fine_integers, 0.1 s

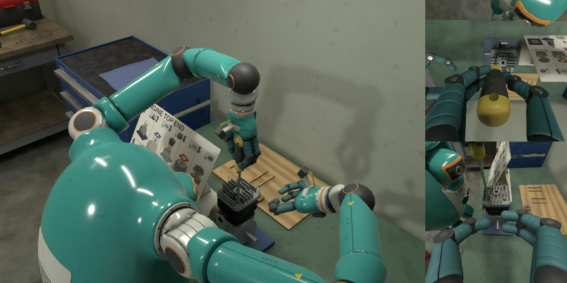R 319 -217 288, -7 83 -56, 100 7 -1, 16, tips 0 -17 129, 12 16 130, -12 16 131. L 284 -106 372, 1 0 -100, 4 100 0, 18, tips 0 18 145, 12 -17 146, -12 -18 146. Base. Camera -285 -659 1017, 52 61 -60, 76 -65 0
31949,-21670,28769,-15642,-16710,-8186,1553,0,-1693,12922,1152,1552,13030,-1151,1586,13054,28442,-10609,37222,557,31266,29,1787,0,1752,14497,1151,-1669,14632,-1151,-1822,14627,0,0,0

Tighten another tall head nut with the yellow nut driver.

31938,-21676,28764,-15644,-16707,-8182,1567,0,-1770,12933,1151,1586,13019,-1151,1596,13047,28437,-10619,37166,489,31257,62,337,0,852,14197,1152,-969,14432,-1151,-1122,14427,-2,-2,0
